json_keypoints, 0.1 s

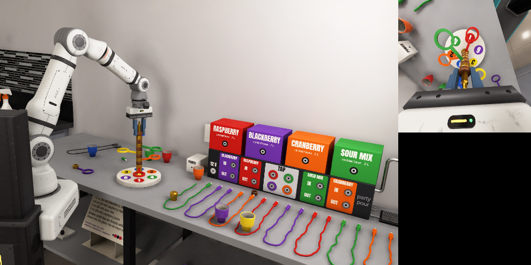R 445 -320 1093, 1 0 -100, -54 84 -1, 27. Base. Camera -1110 -522 1518, 97 -5 -26, -4 -100 5
{"arm": {"points": [443.8, -319.3, 1213.1, 457.5, -339.3, 1093.3, 432.4, -299.7, 1093.0]}, "base": [0.0, 0.0, 0.000]}

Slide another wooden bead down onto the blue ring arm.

{"arm": {"points": [444.0, -319.3, 1212.9, 461.6, -345.6, 1093.1, 428.5, -293.4, 1092.7]}}
